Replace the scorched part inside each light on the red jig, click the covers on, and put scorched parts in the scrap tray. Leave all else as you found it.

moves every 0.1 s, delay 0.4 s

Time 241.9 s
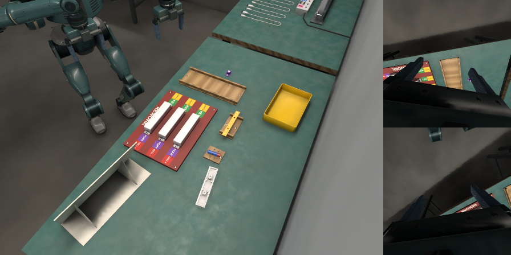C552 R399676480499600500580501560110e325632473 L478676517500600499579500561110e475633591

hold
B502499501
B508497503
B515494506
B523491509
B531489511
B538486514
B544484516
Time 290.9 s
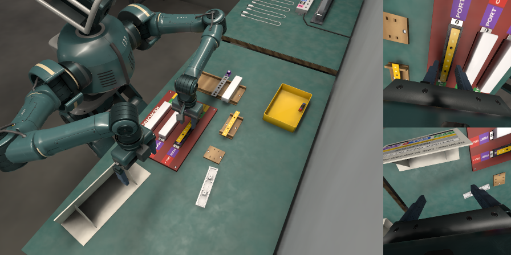C552 R463676350499600500557501582110e391639342 L498717423500600500413500549040e524648492

L527500546e494503550
L526501546e490502549
L527501546
L527500545
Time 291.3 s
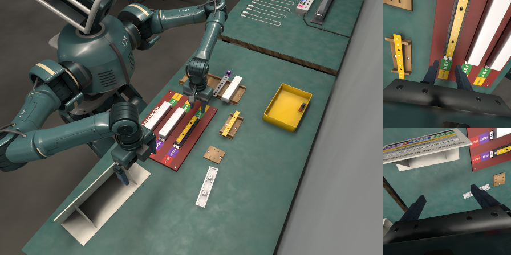C552 R463676350499600500557501582110e391639342 L509713441500600499413500549040e526648513

L527500545
L526504544
L524511541
L518515531
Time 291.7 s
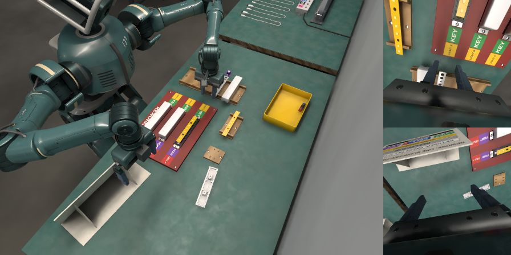C552 R463676350499600500557501582110e391639342 L521714461500600499413500549040e523650536

L510516517
L505513507
hold
hold
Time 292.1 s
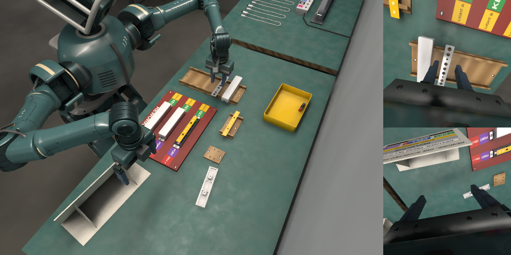C552 R463676350499600500557501582110e391639343 L532716480500600499413500549040e515655553

hold
hold
hold
L500500499
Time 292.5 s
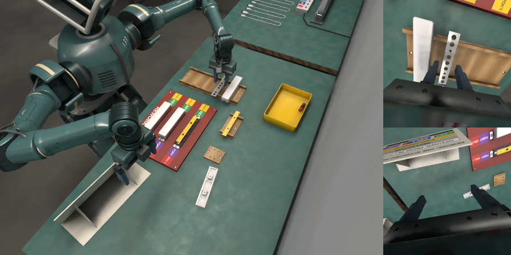C552 R463676350499600500557501582110e391639343 L535721485500600500413500549040e513658556

hold
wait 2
L500505500
L500511500
L500513501
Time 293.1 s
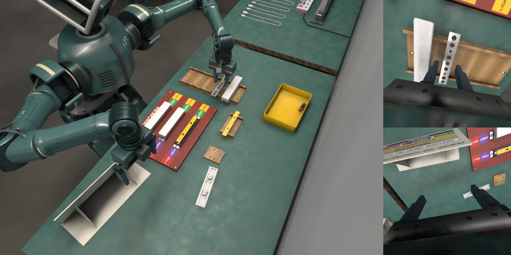C552 R463676350499600500557501582110e391639343 L535721484500600500413500549040e513657556

L499512501
L500507500
hold
L500500500
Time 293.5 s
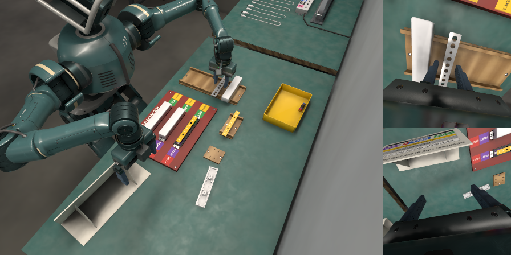C552 R463676350499600500557501582110e391639343 L535724484500600500413500549040e513658555

hold
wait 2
L500500500500500500478
hold
hold
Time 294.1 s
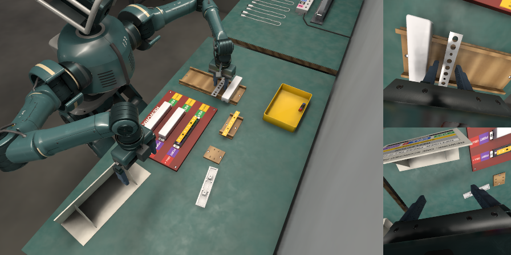C552 R463676350499600500557501582110e391639343 L535726484500600500413500549040e514659555

hold
hold
hold
L500496500500500500494e500494499
L500488500e500495499
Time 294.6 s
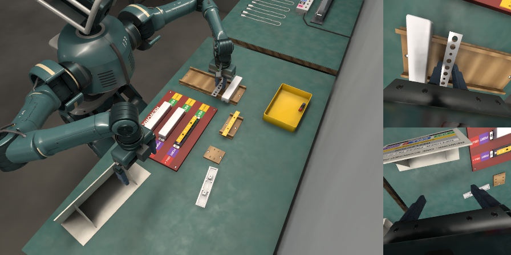C552 R463676350499600500557501582110e391639343 L535726484500600500413500549024e513659555

L497479495e501493497
L492474487e505492491
L486475475e511491481
L479483464e516489471
L475492457e519489462
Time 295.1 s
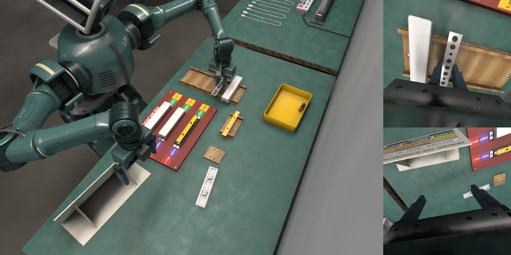C552 R463676350499600500557501582110e391639342 L535724484500600500413500549024e513657555

L473497455e518489458
L472499454
L473500454
L474500454
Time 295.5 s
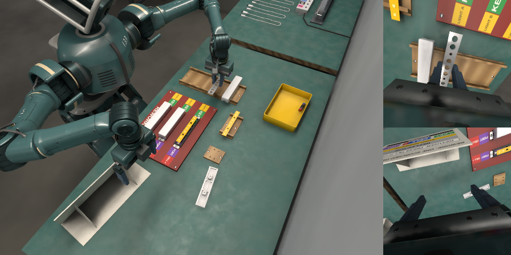C552 R463676350499600500557501582110e391639342 L529714474500600500413500549024e518653548

L473500454
L473500454e503494448
L473501455e499494448
L474503456e496497449
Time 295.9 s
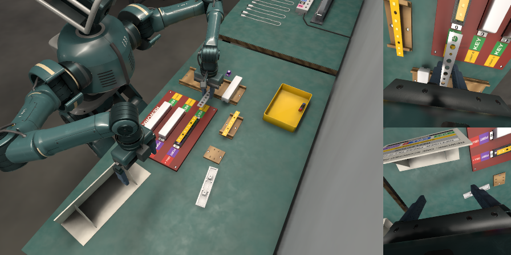C552 R463676350499600500557501582110e391639342 L517713454500600500413500549024e525649528

L475507458
L481510467
L489513481
L495511492
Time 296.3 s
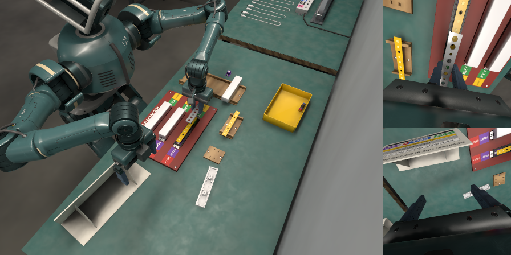C552 R463676350499600500557501582110e391639343 L505713434500600500413500549024e526647505

L498506497
hold
hold
hold
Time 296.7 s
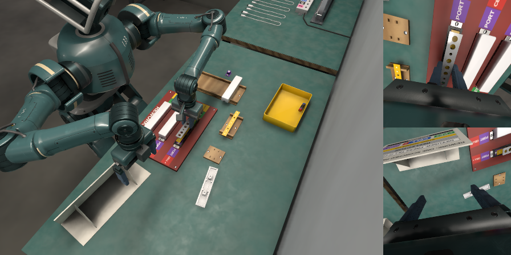C552 R463676350499600500557501582110e391639342 L497717421500600500413500549024e524649489

hold
hold
L501500501
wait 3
L499502500
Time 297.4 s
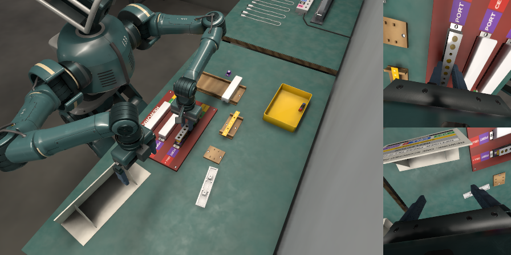C552 R463676350499600500557501582110e391639342 L496719420500600500413500549024e523650488

L499504500
L500506500
L500506500
L500506500
L500506500
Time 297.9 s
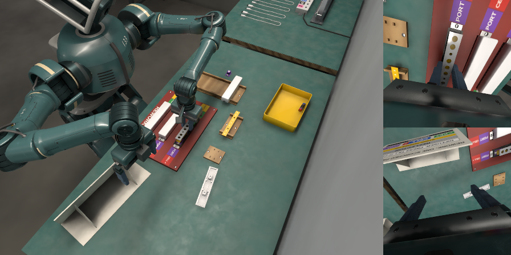C552 R463676350499600500557501582110e391639342 L497719420500600500413500549024e524650488

hold
hold
hold
L500500500500500500524
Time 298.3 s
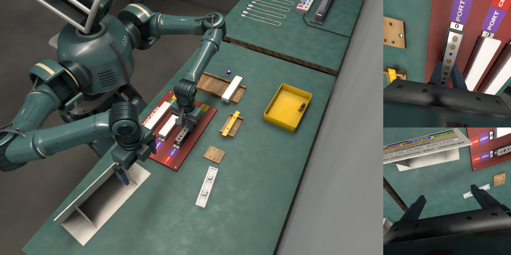C552 R463676350499600500557501582110e391639342 L496722420500600500413500549024e524651488

hold
hold
hold
hold
